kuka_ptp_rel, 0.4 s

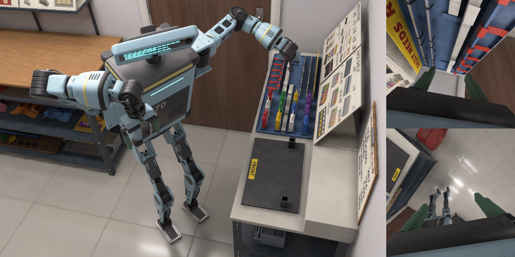R joints 6 141 37 114 142 -83 44, 352 -250 434, 0 0 -100, 0 -100 0, 110. L joints 96 112 -102 96 56 -83 -61, 131 788 128, -36 51 -78, -81 -59 -1, 70. Torso joints 474. Base. Camera 1312 -636 1448, -60 38 -70, 61 79 -10

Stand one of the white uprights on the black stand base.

R: PTP_REL {A1 0.07, A2 0.00, A3 0.03, A4 0.02, A5 0.03, A6 -0.03, A7 0.03}
L: PTP_REL {A1 1.08, A2 -1.91, A3 -7.91, A4 -10.00, A5 0.97, A6 9.98, A7 -2.96}
L: GRIP(26.1)
